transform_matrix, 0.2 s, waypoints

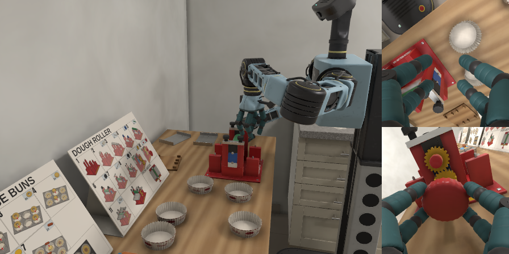R 408 -136 72, -1 100 0, 94 0 -34, 43, tips 19 -29 131, 19 29 130, -19 29 131, -19 -28 130. L 333 220 235, 0 0 -100, 55 84 0, 31, tips 19 24 131, 19 -23 131, -19 -23 131, -19 24 131. Base. Camera 241 1302 612, 26 -91 -32, -96 -27 -2
right matrix: 0.342 0.940 -0.005 0.408 0.003 0.005 1.000 -0.136 0.940 -0.342 -0.001 0.072; gripper: 0.043; thumb: 0.019 -0.029 0.131; index: 0.019 0.029 0.130; middle: -0.019 0.029 0.131; ring: -0.019 -0.028 0.130
left matrix: -0.838 0.546 -0.004 0.333 0.546 0.838 0.000 0.220 0.003 -0.002 -1.000 0.235; gripper: 0.031; thumb: 0.019 0.024 0.131; index: 0.019 -0.023 0.131; middle: -0.019 -0.023 0.131; ring: -0.019 0.024 0.131
base: 0.000 0.000 0.000

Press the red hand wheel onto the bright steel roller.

right matrix: 0.342 0.940 -0.005 0.408 0.002 0.005 1.000 -0.135 0.940 -0.342 0.000 0.072; gripper: 0.026; thumb: 0.019 -0.004 0.122; index: 0.020 -0.009 0.112; middle: -0.018 -0.009 0.113; ring: -0.018 0.009 0.113
left matrix: -0.838 0.546 -0.003 0.333 0.546 0.838 0.000 0.220 0.003 -0.002 -1.000 0.235; index: 0.019 -0.024 0.131; ring: -0.019 0.024 0.132
